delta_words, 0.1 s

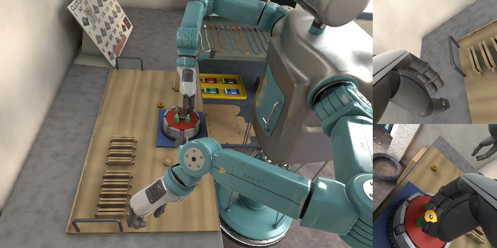R 53 591 656, 2 100 3, -4 3 -100, 16, tips 14 31 124, 24 62 125, 6 61 124. L -40 581 257, 0 100 0, 89 0 45, 21, tips 15 -29 125, 23 -64 126, 7 -65 126. Base. Camera 1552, 6 72 69, 100 -8 0

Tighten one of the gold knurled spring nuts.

R right 0 cw 19 tipleft 1 close 16t504529488i498487495m499486494 L right 0 open 1t500500500m500501500 B500500500
